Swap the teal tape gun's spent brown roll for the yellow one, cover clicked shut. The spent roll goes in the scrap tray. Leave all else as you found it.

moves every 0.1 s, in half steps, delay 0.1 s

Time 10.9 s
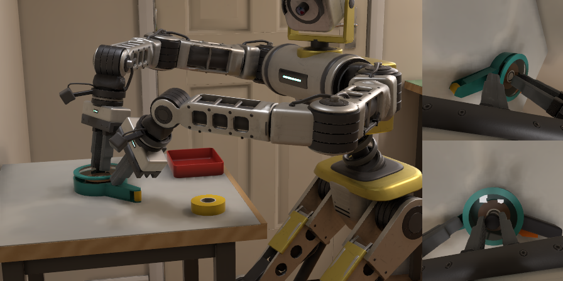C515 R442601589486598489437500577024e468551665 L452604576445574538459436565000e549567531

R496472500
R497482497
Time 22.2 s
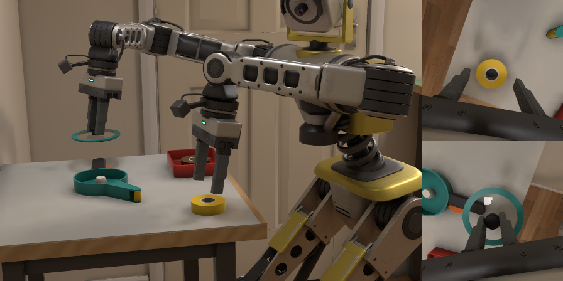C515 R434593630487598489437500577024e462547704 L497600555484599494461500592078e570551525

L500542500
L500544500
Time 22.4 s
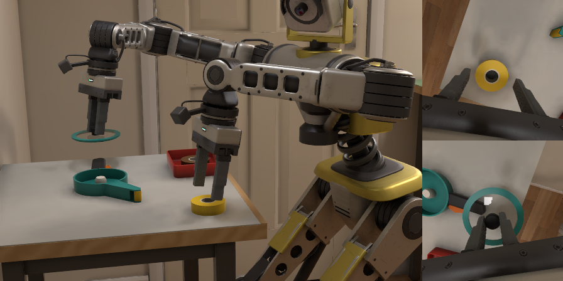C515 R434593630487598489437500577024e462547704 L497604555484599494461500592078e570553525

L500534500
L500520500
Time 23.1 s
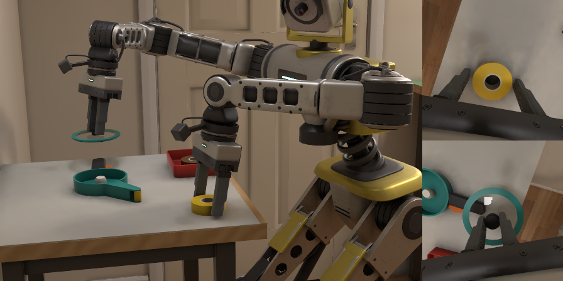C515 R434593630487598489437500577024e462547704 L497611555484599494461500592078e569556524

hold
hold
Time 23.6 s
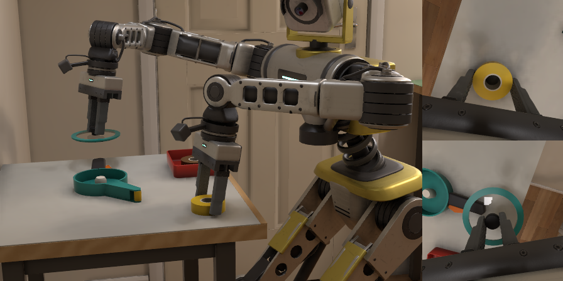C515 R434593630487598489437500577024e462547704 L497611555484599494461500592063e569556524

L486440508
L472432516e469464513
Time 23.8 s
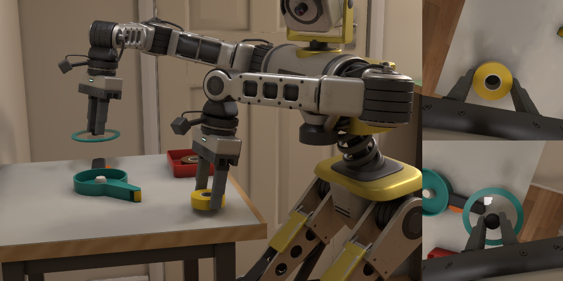C515 R434593630487598489437500577024e462547704 L497606555484599494461500592063e569554524

L449448533e440464524
L427470547e417470534
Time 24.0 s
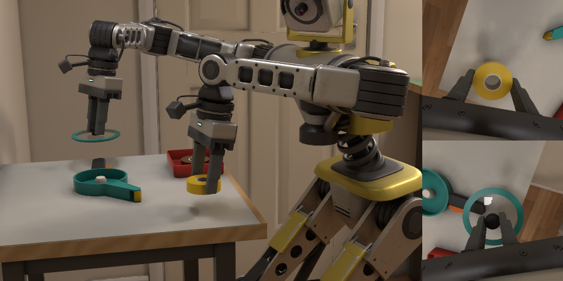C515 R434593630487598489437500577024e462547704 L494599556484599494461500592063e566551526

L414488557
L408496559
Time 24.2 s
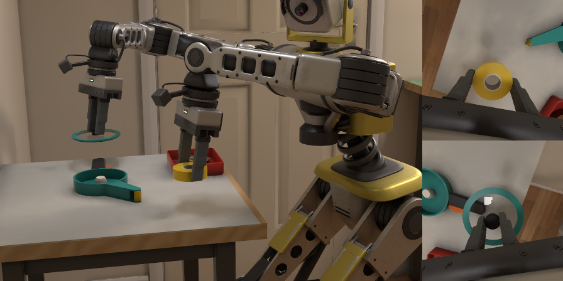C515 R434593630487598489437500577024e462547704 L486596561485599494461500592063e557547529

L406500560
L406500560
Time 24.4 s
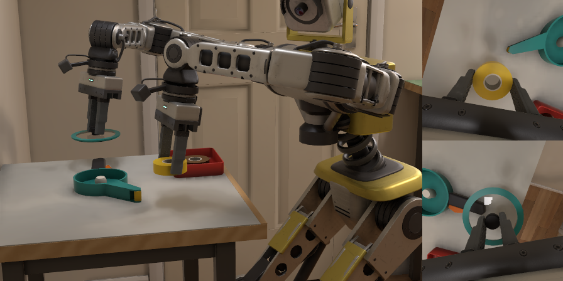C515 R434593630487598489437500577024e462547704 L477595568485599494461500592063e547546535

L406500560
L405502558
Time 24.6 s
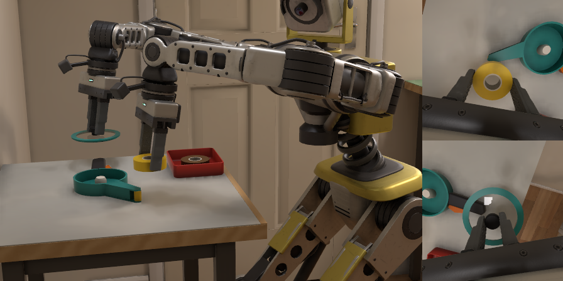C515 R434593630487598489437500577024e462547704 L467595574485599494461500592063e537546542

L407508558
L413516555
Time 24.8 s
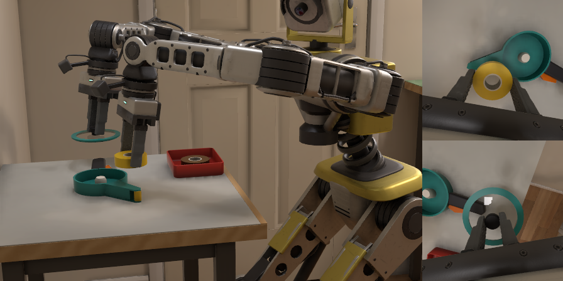C515 R434593630487598489437500577024e462547704 L456595581485599494461500592063e528546550

L435526541
L462530523
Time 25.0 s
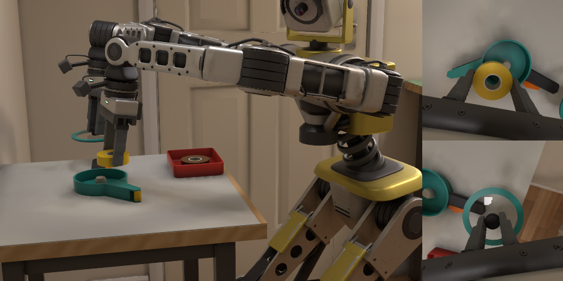C515 R434593630487598489437500577024e462547704 L447597587485599494461500592063e521548560

L483522507
hold
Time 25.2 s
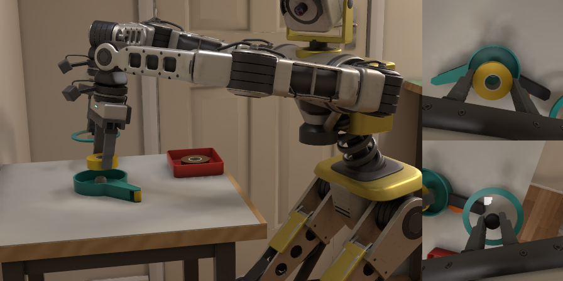C515 R434593630487598489437500577024e462547704 L443600590485599494461500592063e517550565

hold
hold
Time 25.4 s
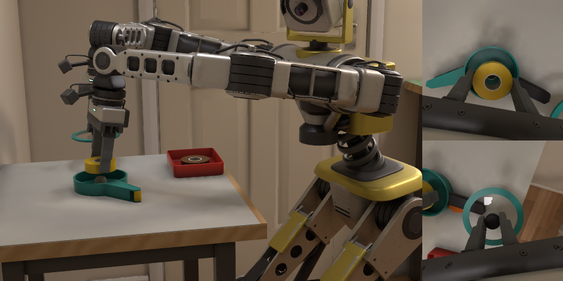C515 R434593630487598489437500577024e462547704 L442601590484599494461500592063e517551566

hold
L499512498
L498522496
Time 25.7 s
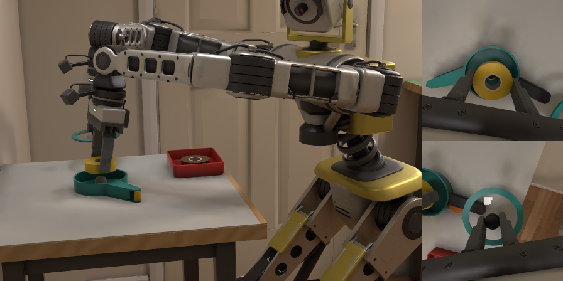C515 R434593630487598489437500577024e462547704 L442601590484599494461500592063e517551566

L499526498
L500520500
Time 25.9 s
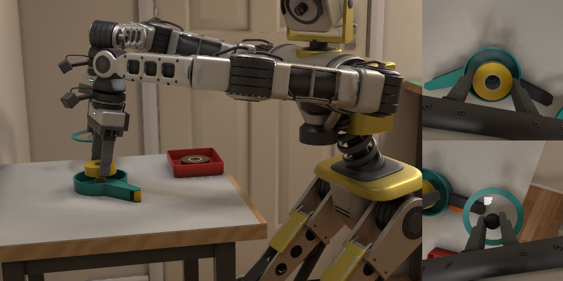C515 R434593630487598489437500577024e462547704 L442603590484599494461500592063e517552565

L500518500
L500518500
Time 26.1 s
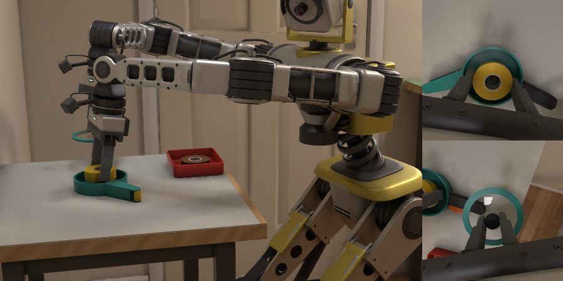C515 R434593630487598489437500577024e462547704 L442606590484599494461500592063e517553565

L500518500
L500514500
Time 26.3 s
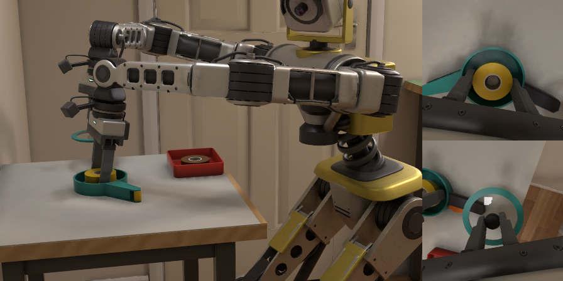C515 R434593630487598489437500577024e462547704 L442608590484599494461500592063e517554565

L500508500
hold
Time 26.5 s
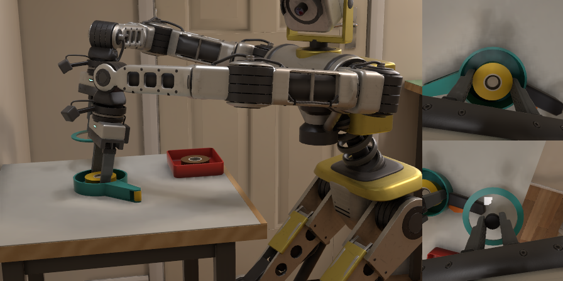C515 R434593630487598489437500577024e462547704 L442609590484599494461500592063e517555565

hold
hold
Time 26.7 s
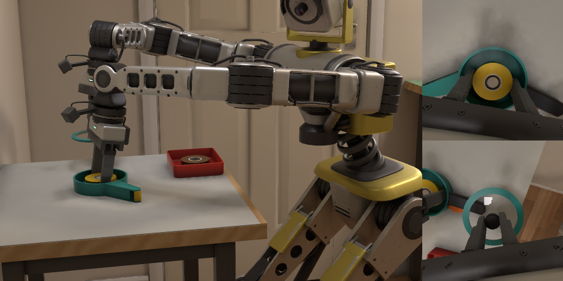C515 R434593630487598489437500577024e462547704 L442610590484599494461500592063e517555565

L500500500500500500510
L500500500500500500508
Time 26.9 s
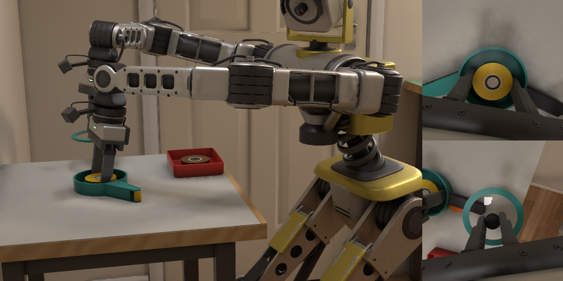C515 R434593630487598489437500577024e462547704 L442610590484599494461500592066e517555565

hold
hold
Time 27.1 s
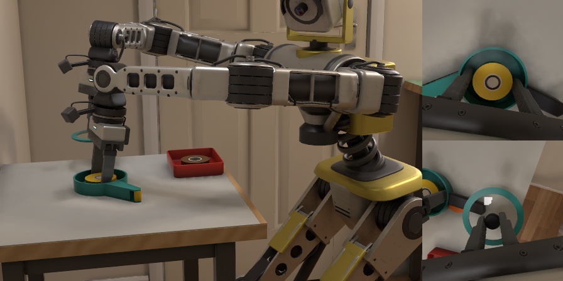C515 R434593630487598489437500577024e462547704 L442610590484599494461500592071e517555565

L500492500
L500474500
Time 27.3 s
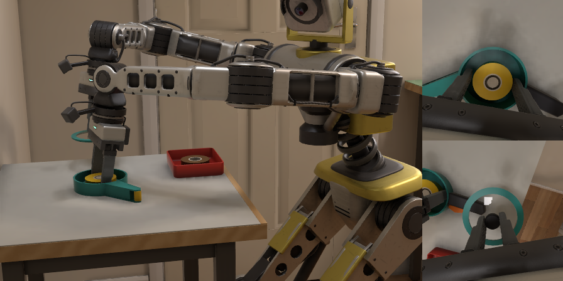C515 R434593630487598489437500577024e462547704 L442610590484599494461500592071e517555565

R502500490 L506454498
R506500473 L516440491
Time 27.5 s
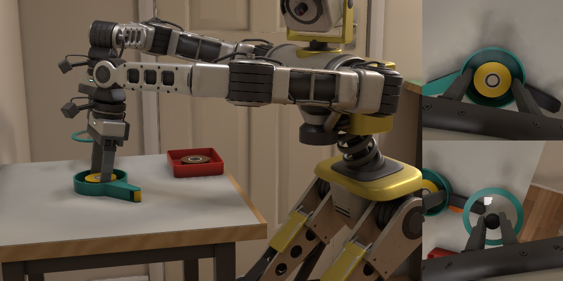C515 R434593630487598489437500577024e462547704 L442606590484599494461500592071e517554565

R512498447 L534440479
R518498420 L556454463
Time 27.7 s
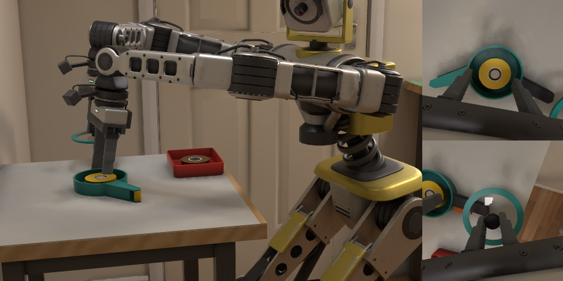C515 R434593626487598489437500577024e462547702 L444599588484598494461500592071e518551564

R522498404 L573470453
R522498399 L583480449e567478423
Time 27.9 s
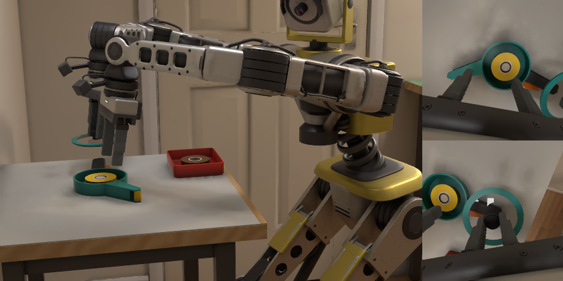C515 R436593617487599489437500577024e462547694 L451595584484598493461500592071e522547557

R520498400 L584484448
R520502400 L584488448
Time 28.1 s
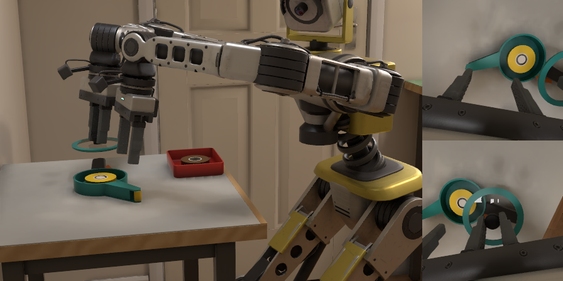C515 R439592606487599489437500577024e463546684 L460593578484598493461500592071e530545549

R517510414 L574492455
R512518442 L555492465
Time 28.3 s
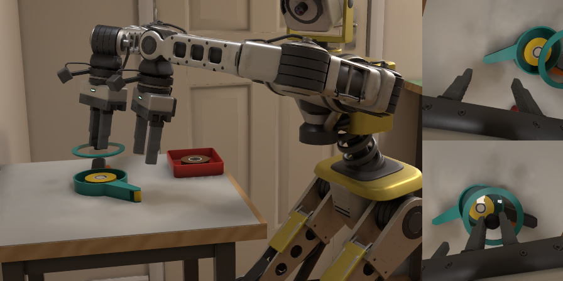C515 R441593595487599489437500577024e466546673 L469592573484598494461500592071e538544542

R505518472 L531494482
hold
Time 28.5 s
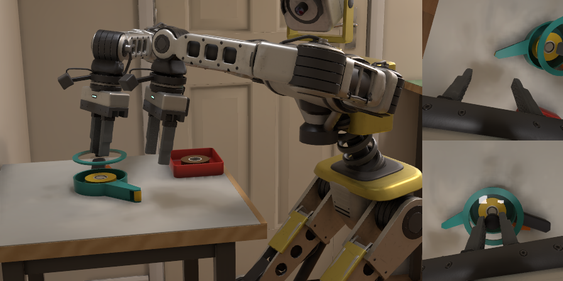C515 R442595590487599489437500577024e468548666 L474591570484598494461499592071e544544537

L502500499
hold
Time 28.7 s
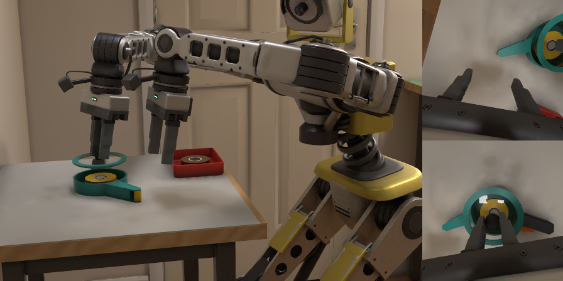C515 R442596590486598489437500577024e469548665 L474591569484598494461500592071e545544536

hold
R500514500
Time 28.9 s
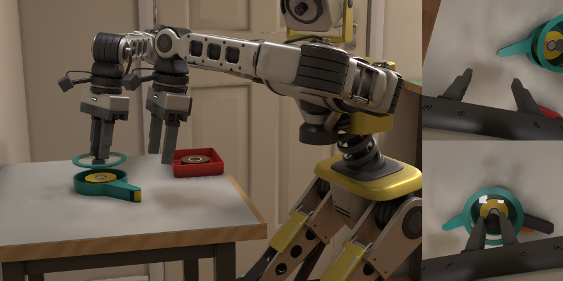C515 R442595590486598489437500577024e469548665 L474591569484599494461500592071e545544536

R499528503
R499534503
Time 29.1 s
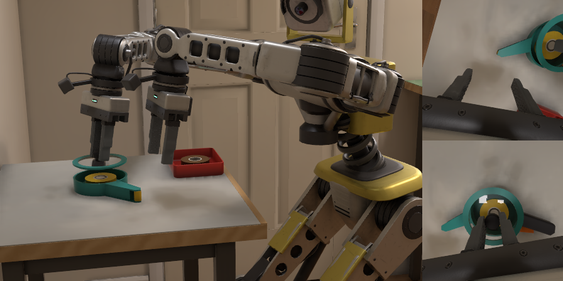C515 R442597590487598489437500577024e469549665 L474591569484599494461500592071e545544536

R499530503
R498524501
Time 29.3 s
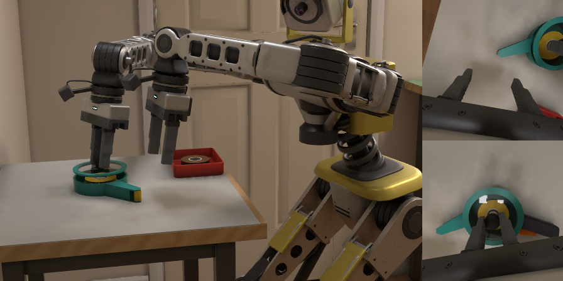C515 R442601590487598489437500577024e468551665 L474591569484599494461500592071e545544536

R498518501
R500518500
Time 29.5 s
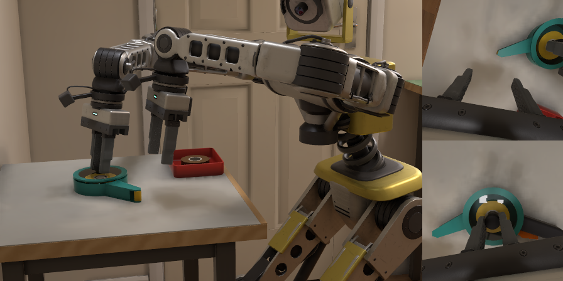C515 R442603590487598489437500577024e468552666 L474591569484599494461500592071e545544536

R500524500
R500534500
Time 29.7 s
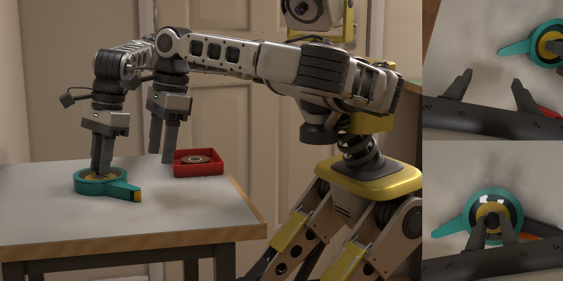C515 R442604590486598488437500577024e467552666 L475591569484599494461500592071e545544536

R500542500
R500544500
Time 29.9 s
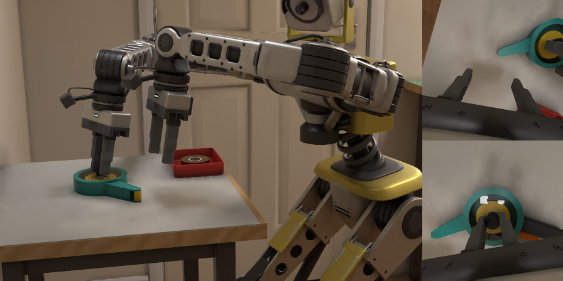C515 R442604590485598488437500577024e467553666 L475590570484598494461500592071e545544536

L497504497
hold
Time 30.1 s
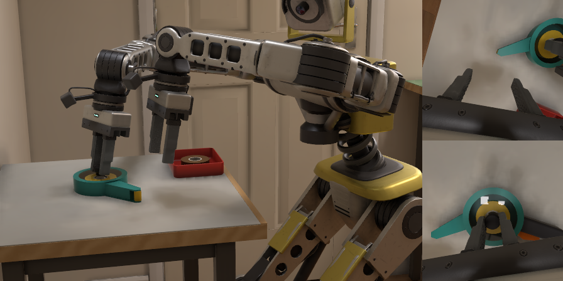C515 R442604590485598487437500577024e467553666 L475590570484598493461500592071e545544536

hold
R500530500
R500518500
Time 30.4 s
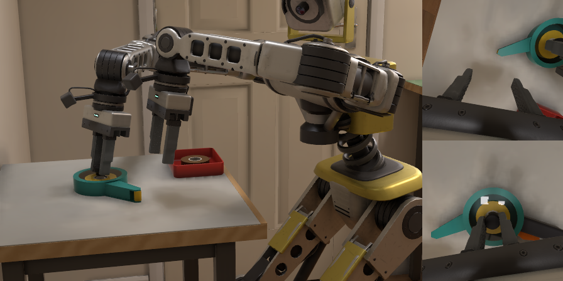C515 R442604590485598487437500577024e467553666 L475591570484598493461500592071e545544536

R500508500
R500502500503500497521
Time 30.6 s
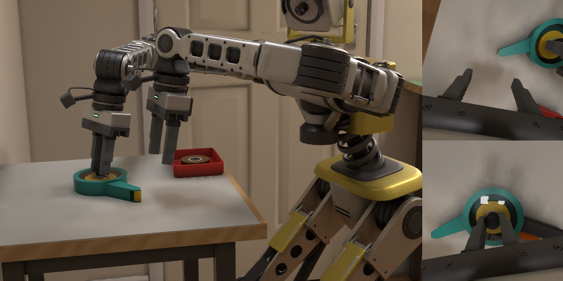C515 R442604590486598488437500577024e467553666 L475591569484599494461500592071e545545536

hold
R500500500
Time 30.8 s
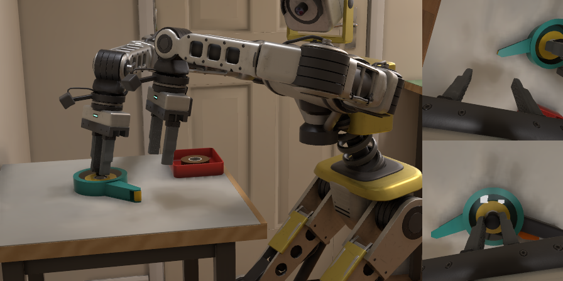C515 R442604590486598489437500577039e467553666 L474591569484599494461500592071e545545536

hold
R500496500 L503500501500500500539
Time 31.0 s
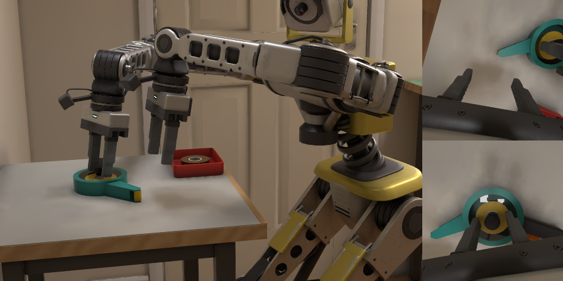C515 R442604590487599489437500577045e467553666 L474591569484599494461500592071e545544536

R500478500 L511494500
R501456502 L520484500
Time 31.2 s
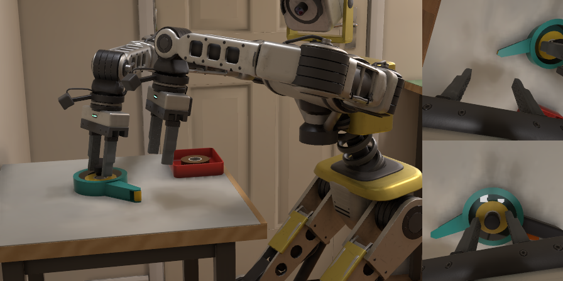C515 R442604590487599489437500577045e467553666 L475591569484599494461500592089e545544536

R505434515 L529476503
R510426533 L536474502
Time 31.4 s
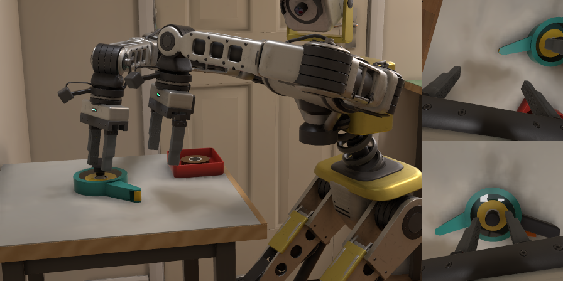C515 R442599590487599489437500577045e468550665 L477589569484599494461500592110e546544536

R516428556 L538474503
R521438578500500500540 L537474504
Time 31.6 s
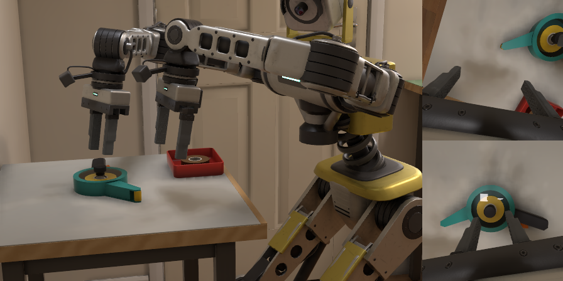C515 R443591593487599489437500577045e468546669 L480586570484598494461500592110e549543534

R525448594500500500540e486466598 L530476504
R526456596500500500540 L525480502
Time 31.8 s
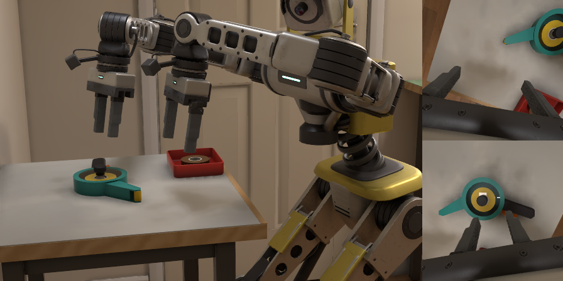C515 R445584601487598489437500577060e466543677 L484583570484598494461500592110e552542533

R521468578502500499525 L515488500
R515478555
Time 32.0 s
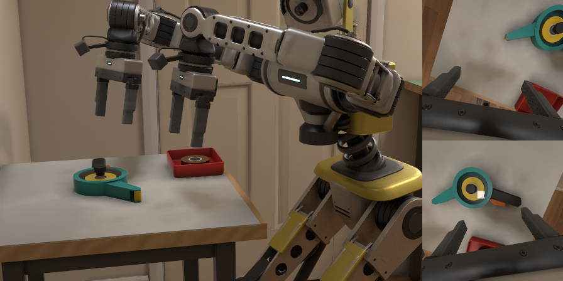C515 R448579612486598488437500577100e465539688 L487581570484598494461500592110e554541533

R508492529
L500502500
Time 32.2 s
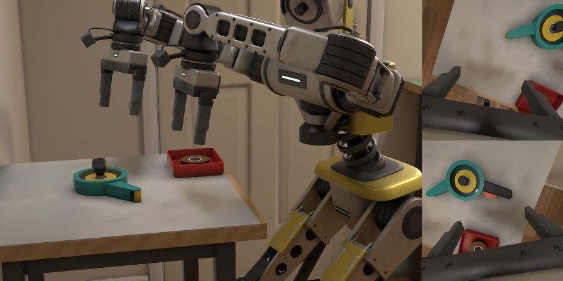C515 R449577618486598489437500577110e465538694 L488581570484598494461500592110e554541533

R500500500500500500500
hold
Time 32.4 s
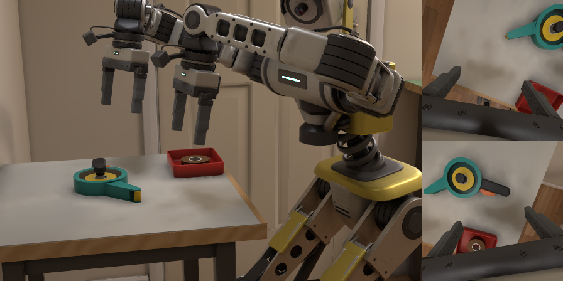C515 R450577619487598489437500577110e464538695 L488581570484599494461500592110e554541533

hold
hold
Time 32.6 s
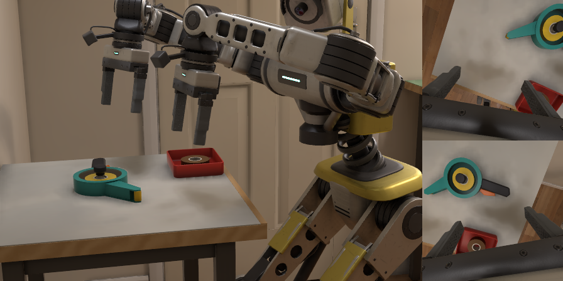C515 R450576619486598489437500577110e465538695 L488581570484599494461500592110e554541533

hold
hold
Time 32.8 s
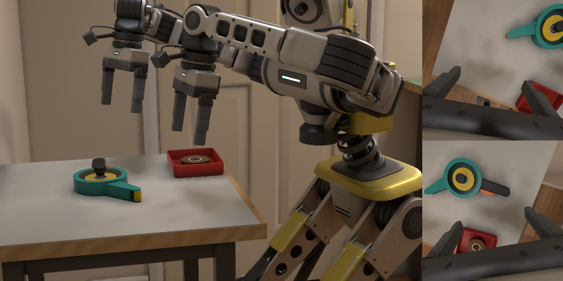C515 R450576619486598489437500577110e465538695 L488581570484599494461500592110e554541533

hold
hold
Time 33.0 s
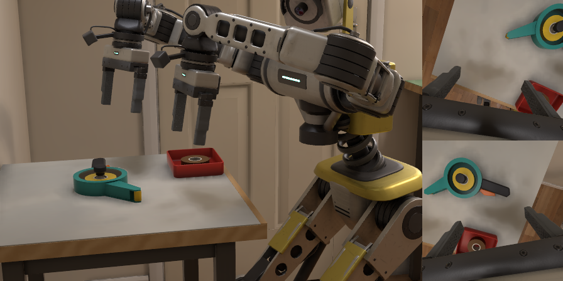C515 R450576619486598489437500577110e465538695 L488581570484599494461500592110e554541533

done
